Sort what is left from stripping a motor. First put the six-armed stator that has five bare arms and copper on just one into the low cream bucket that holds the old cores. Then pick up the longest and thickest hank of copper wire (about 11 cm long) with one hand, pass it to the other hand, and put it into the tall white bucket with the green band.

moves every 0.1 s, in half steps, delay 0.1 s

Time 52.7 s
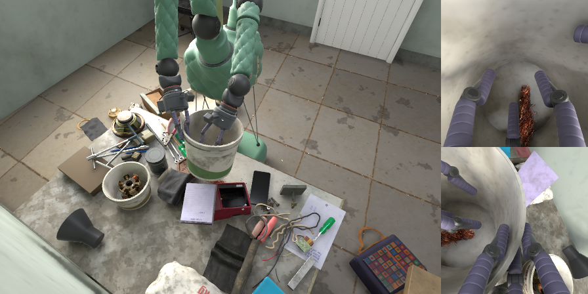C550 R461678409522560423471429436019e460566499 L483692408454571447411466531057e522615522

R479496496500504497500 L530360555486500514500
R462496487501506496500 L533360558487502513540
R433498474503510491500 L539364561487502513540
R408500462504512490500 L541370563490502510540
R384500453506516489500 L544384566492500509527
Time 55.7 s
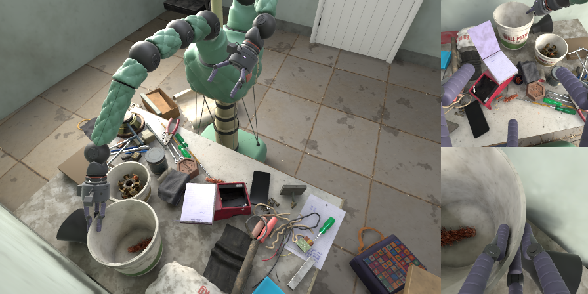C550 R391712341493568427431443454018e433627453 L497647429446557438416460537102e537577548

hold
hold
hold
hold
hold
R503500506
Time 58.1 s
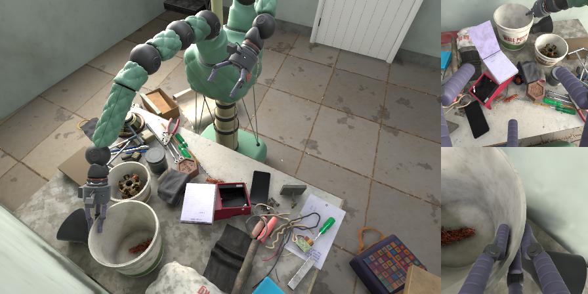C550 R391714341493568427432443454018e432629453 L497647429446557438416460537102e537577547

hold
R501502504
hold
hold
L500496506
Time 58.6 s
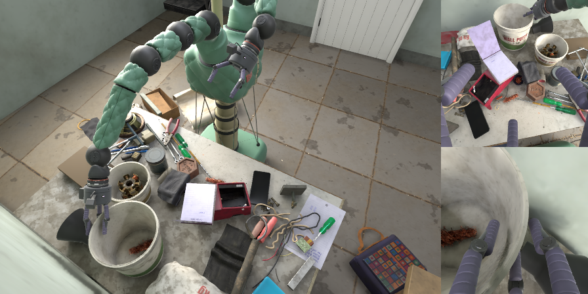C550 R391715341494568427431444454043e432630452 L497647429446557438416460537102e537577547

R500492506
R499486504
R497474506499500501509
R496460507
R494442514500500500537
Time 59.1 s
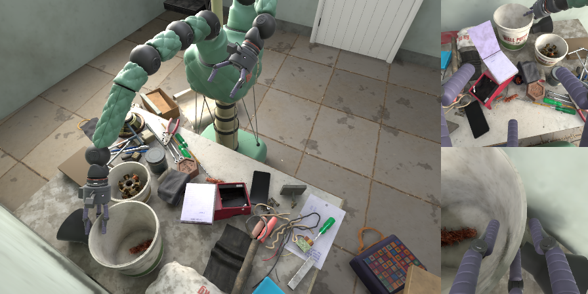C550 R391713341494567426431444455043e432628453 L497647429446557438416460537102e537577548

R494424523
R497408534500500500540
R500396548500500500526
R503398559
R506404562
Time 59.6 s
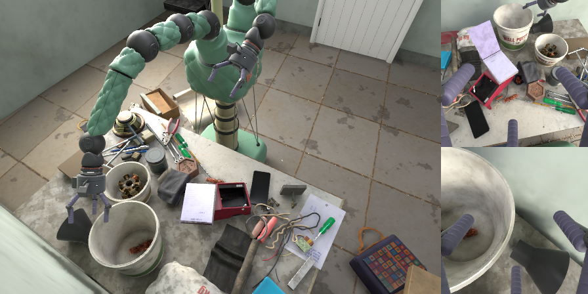C550 R390699345493567426431444455101e433612457 L497647429446557438416460537102e537577548

R506420557
R506440545
R504460533
hold
hold
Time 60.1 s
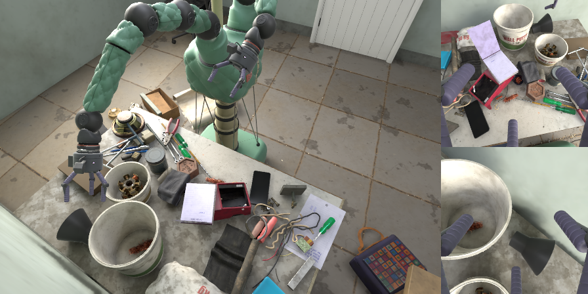C550 R391686353493567426431444455101e435599463 L497647429446557438416460537102e537577547

hold
hold
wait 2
R500494503
R497494503
hold
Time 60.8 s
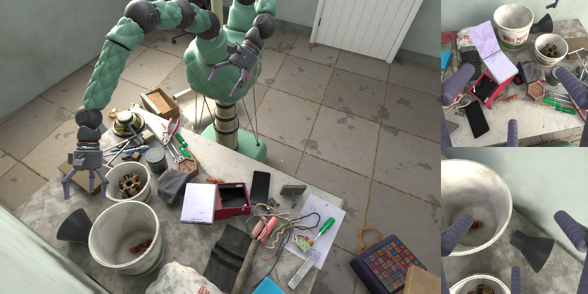C550 R391685354494567426431444455101e435599463 L497647429446557438416460537102e537577547

hold
hold
hold
hold
hold
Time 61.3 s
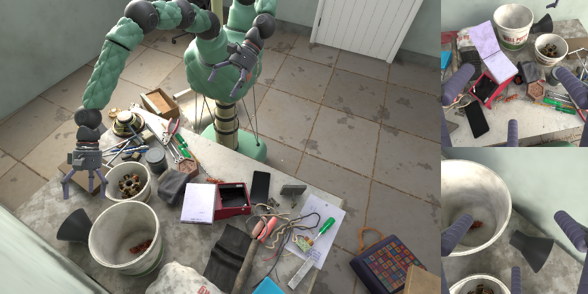C550 R391685354494567426431444455101e435599463 L497647429446557438416460537102e537577547

hold
hold
hold
hold
hold
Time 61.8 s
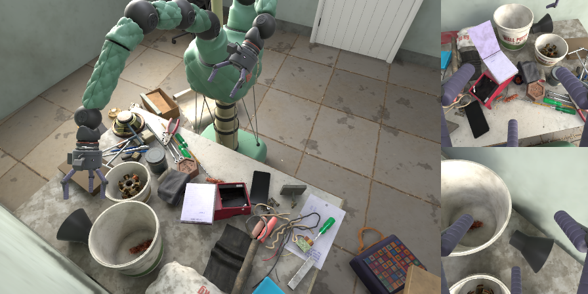C550 R391685354494567426431444455101e435599463 L497647429446557438416460537102e537577547

done
